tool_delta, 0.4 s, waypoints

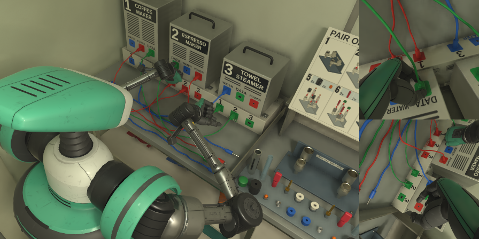R 159 803 799, 85 51 12, -29 26 92, 13, tips 15 28 124, 15 67 125, 7 44 74, -10 40 66, -21 39 60. L 7 842 1179, 24 5 97, -10 -99 7, 1, tips 16 -36 124, 16 -59 126, 7 -45 63, -10 -43 56, -22 -42 51. Base. Camera 983, 3 71 71, 100 -4 0

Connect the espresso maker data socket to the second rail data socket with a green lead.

R500502503500500500501t500500501i500500500m500500500r500500500l500500500 L502501496500499500499t503469486i505531485m500500500r500500500l501500500 B500500499
